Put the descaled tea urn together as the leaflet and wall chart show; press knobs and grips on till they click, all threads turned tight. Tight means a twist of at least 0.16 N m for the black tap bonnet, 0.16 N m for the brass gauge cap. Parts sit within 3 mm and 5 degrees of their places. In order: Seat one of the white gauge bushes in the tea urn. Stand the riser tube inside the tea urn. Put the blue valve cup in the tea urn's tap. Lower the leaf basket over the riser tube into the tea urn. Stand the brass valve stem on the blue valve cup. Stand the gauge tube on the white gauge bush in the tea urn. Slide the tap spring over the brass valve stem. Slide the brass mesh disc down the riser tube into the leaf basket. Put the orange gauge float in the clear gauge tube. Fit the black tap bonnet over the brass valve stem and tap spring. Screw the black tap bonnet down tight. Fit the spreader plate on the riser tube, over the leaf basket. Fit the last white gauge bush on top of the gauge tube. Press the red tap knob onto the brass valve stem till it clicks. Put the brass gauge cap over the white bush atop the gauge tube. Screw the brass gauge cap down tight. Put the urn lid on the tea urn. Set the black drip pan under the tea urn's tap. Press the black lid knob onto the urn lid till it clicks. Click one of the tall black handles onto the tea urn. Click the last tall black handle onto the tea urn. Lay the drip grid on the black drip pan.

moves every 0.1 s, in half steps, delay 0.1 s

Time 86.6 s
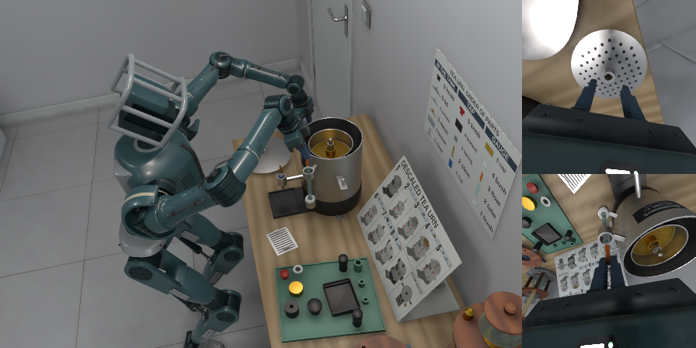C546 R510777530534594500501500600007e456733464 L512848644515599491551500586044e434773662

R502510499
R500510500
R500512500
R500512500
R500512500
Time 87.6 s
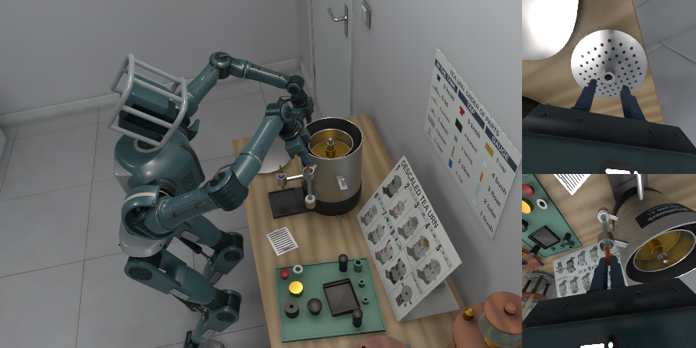C546 R511783530534594500501499600007e457736463 L512848644515599491551500586044e433773662

R500512500
R500512500
R502512499
R500512500
R500512500
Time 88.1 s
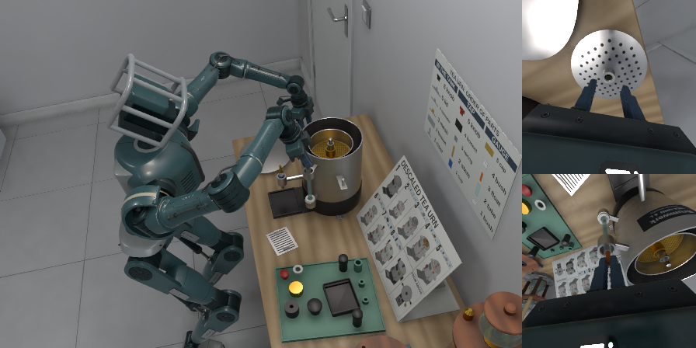C546 R511787530534594500501499600007e457737463 L512848644515599491551500586044e433773662

R500512500
R500508500500500500514
R500504500
hold
hold
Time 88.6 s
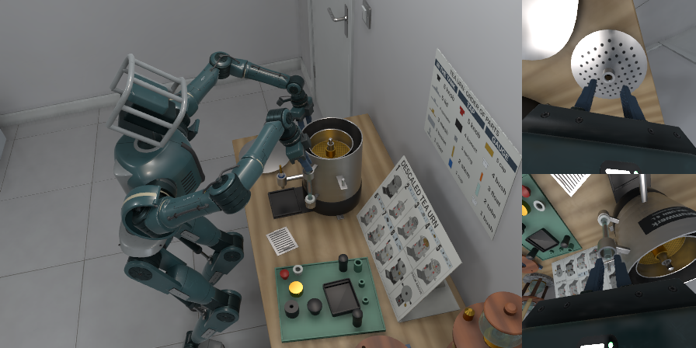C546 R511788530534594500501499600021e458737462 L512848644515599491551500586044e433773662

hold
hold
hold
hold
hold
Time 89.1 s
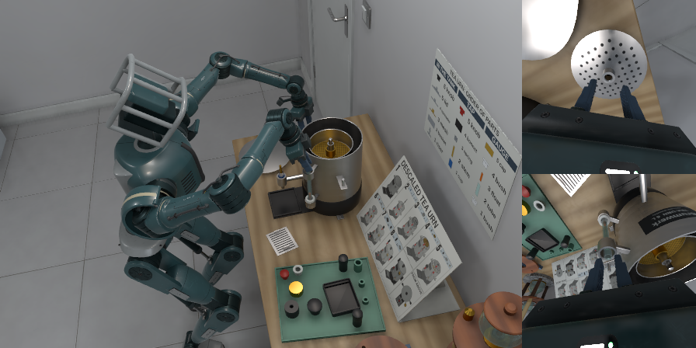C546 R511788530534594500501499600021e458737462 L512848644515599491551500586044e433773662

hold
hold
hold
hold
hold
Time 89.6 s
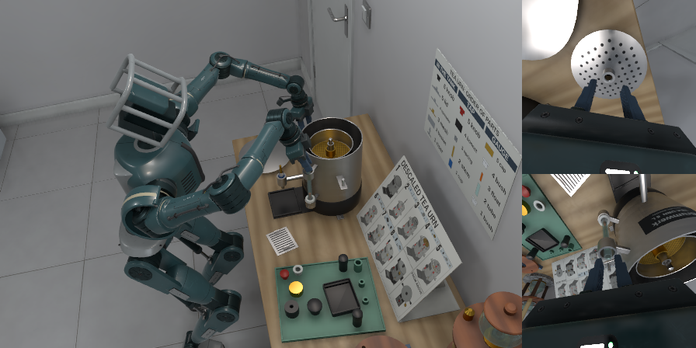C546 R511788530534594500501499600021e458737462 L512848644515599491551500586044e433773662

hold
R500486500
R499476494500500500536
R491476467501504502500
R485490434501508506500
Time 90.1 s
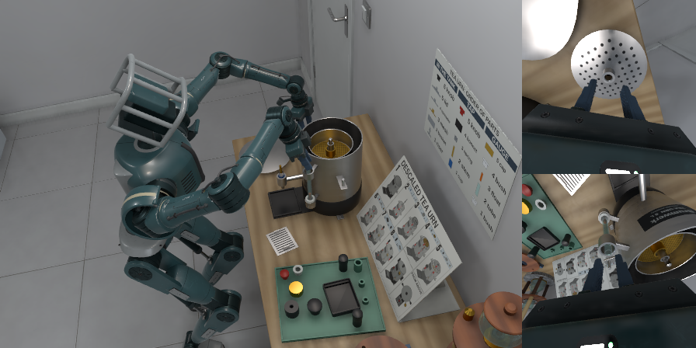C546 R510785527534594500502499600032e457736460 L512848644515599491551500586044e433773662

R479514408500512509500e475504428
R477536394499516512500e471514419
R473548391501518513500e469524415
R473552391501518513500
R474556393501516511500
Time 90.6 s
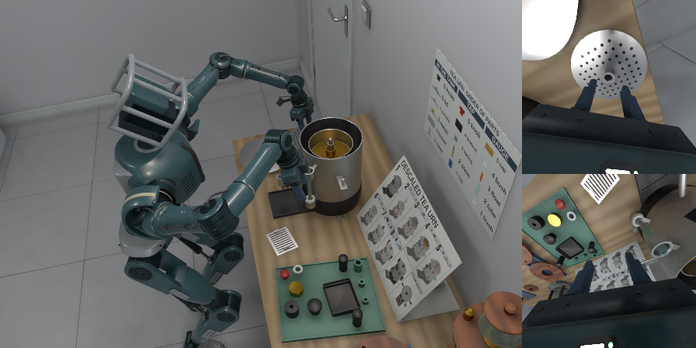C546 R504793500525597497516499599057e449741439 L512848644515599491551500586044e433773662

R476562397501516511500
R478568402501516513500
R478572406501516513500e461540441
R480578410502516510500e459540446
R480582415502516510500
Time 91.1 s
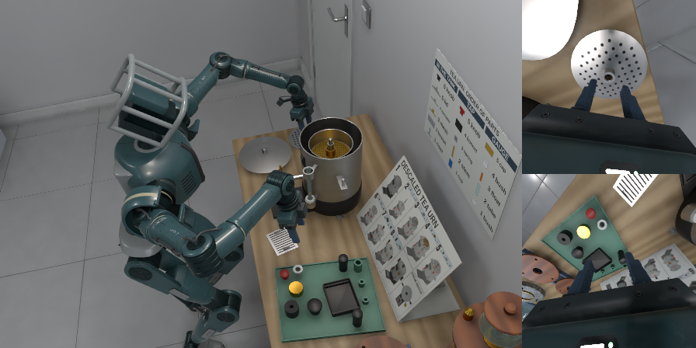C546 R497811475515599496530499595057e439752422 L512848644515599491551500586044e433773662

R481584416503516512500
R479584417503516512500
R479586417504516509500
R480584421504516509500
R482578424504516509500
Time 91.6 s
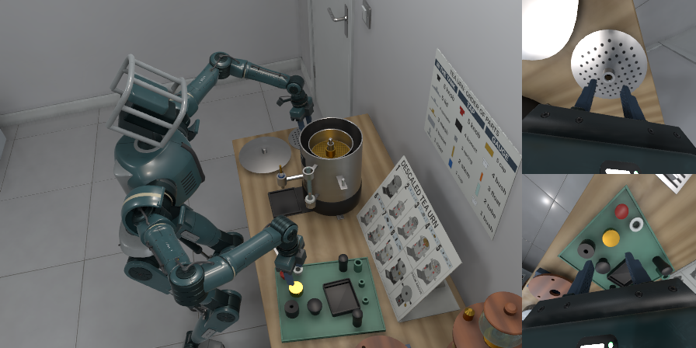C546 R492834453505600498544500590057e429765412 L512848644515599491551500586044e433773662

R486566433503512507500e478520486
R489548454503508505500e488512493
R494530472502506504500
R496514486
hold
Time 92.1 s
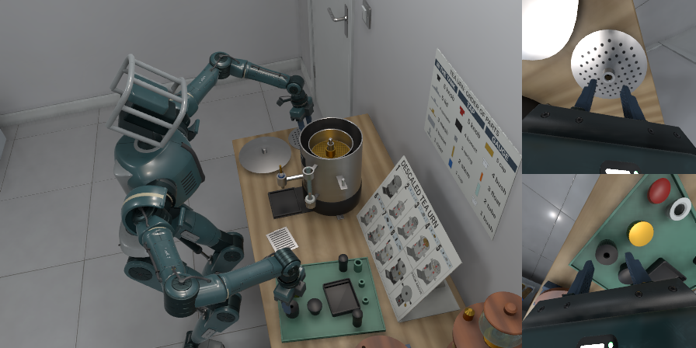C546 R489845442500600500551500586057e425769409 L512848644515599491551500586044e433773662

hold
hold
hold
R498508501
R496518502
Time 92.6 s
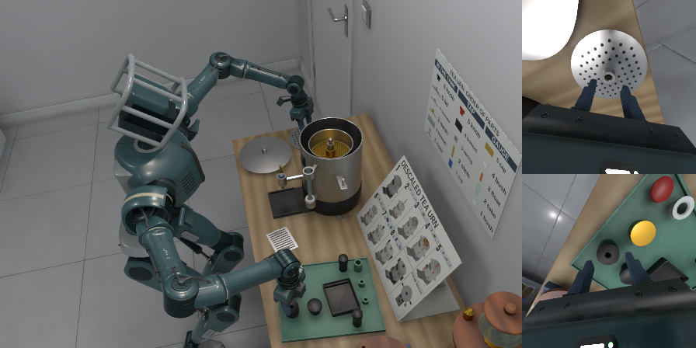C546 R489846442500600500550500586057e425769409 L512848644515599491551500586044e433773662

R496526502
R496528502
R498528501
R500528500
R500526500
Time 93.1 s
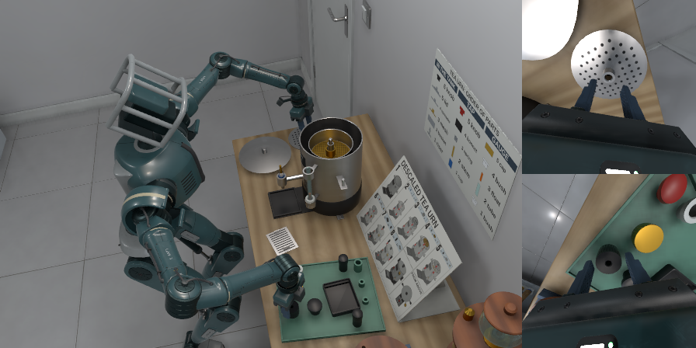C546 R488852442500600500550500586057e426770409 L512848644515599491551500586044e433773662

R500520500
hold
R500502500
R500500500500500500479
hold
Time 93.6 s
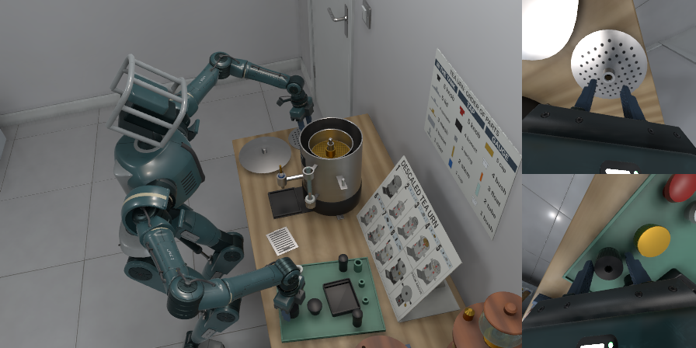C546 R488856442500600500550500586051e427772410 L512848644515599491551500586044e433773662

hold
hold
hold
hold
R500488500500500500490
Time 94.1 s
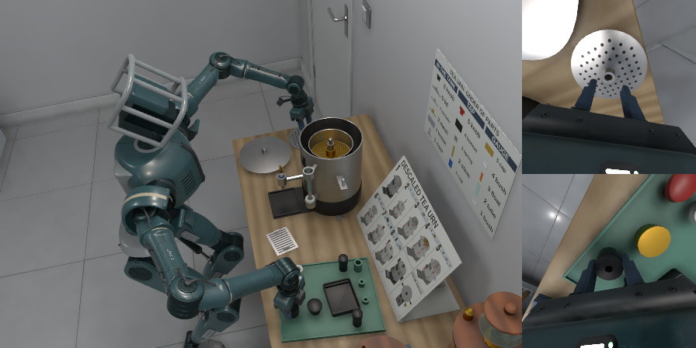C546 R488856442500600500550500586043e427772410 L512848644515599491551500586044e433773662

R499472503
R499452516
R499440536500498500500
R498436567498480501500e519468513
R498438594498464501500
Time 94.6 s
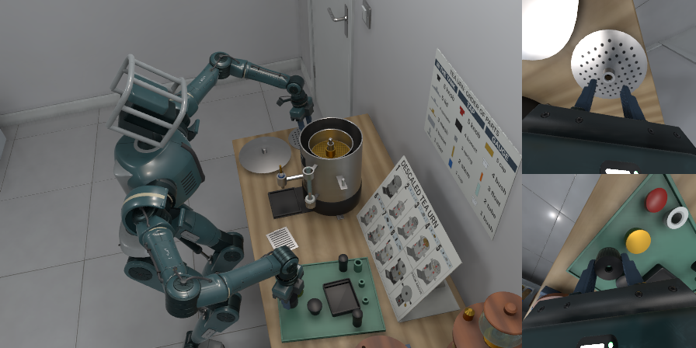C546 R488845447500600500549500587043e426769410 L512848644515599491551500586044e433773662

R498444609498458501500
R498450614500460500500
R496450614502462499500
R497450616501462502500e560462556
R497452616501462502500e558458563
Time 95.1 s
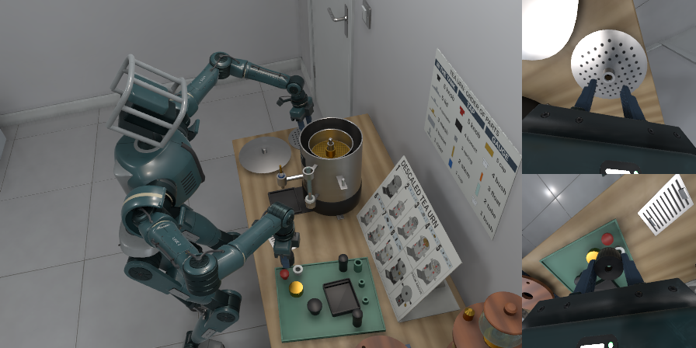C546 R487829479500600499511501599043e442759422 L512848644515599491551500586044e433773662

R497452616500462500500
R496450614500462500500
R498450614500464500500
R499452615502464499500
R497452616503462501500e541472591
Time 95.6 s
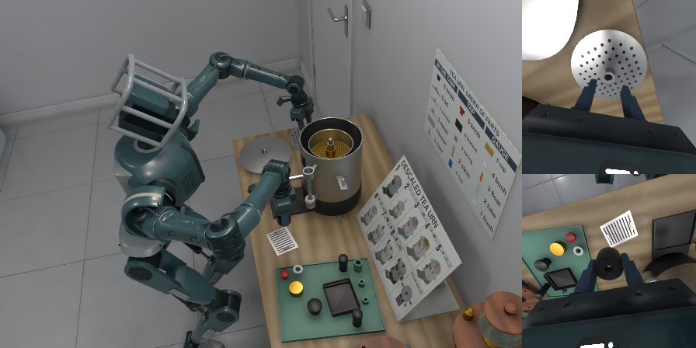C546 R487816510500600499477501597043e456751442 L512848644515599491551500586044e433773662

R497452616501462502500
R497450616500462500500
R497452616500462500500
R498454614500460500500
R497466607500462500500e509490604
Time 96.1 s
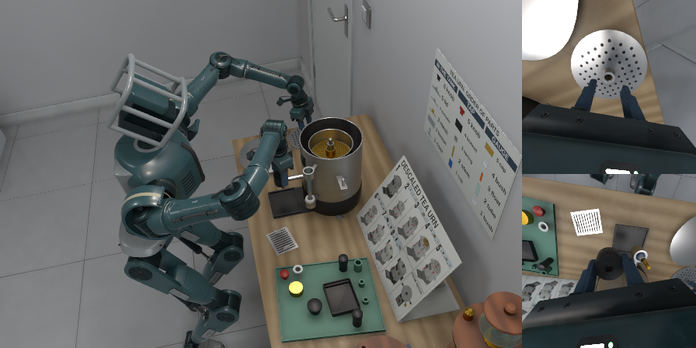C546 R487804540499600499445500583043e464746469 L512848644515599491551500586044e434773662

R497480597502466499500
R499500563502478499500
R501514530502490499500
R502514510
hold
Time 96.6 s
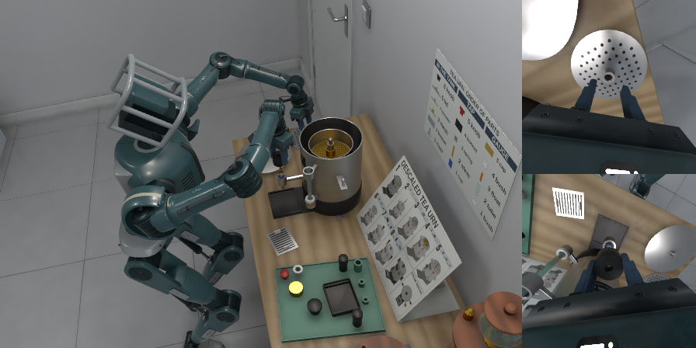C546 R486803555500600500431500572043e465747483 L512848644515599491551500586044e433773662

R500502500500500500500
hold
hold
R499504498
R497510499
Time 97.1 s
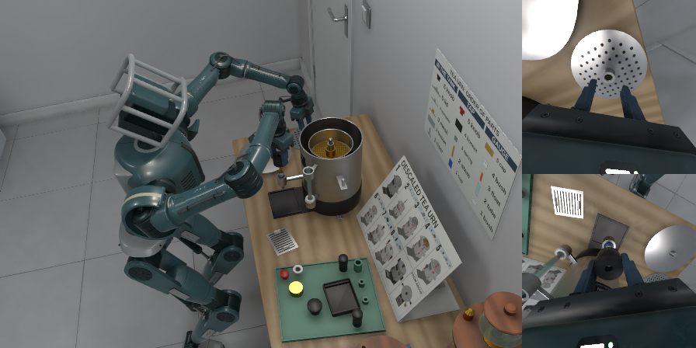C546 R486804555500600500431500572043e465747483 L512848644515599491551500586044e433773662

R500512500
R500512500
R500512500
R500512500
R500512500
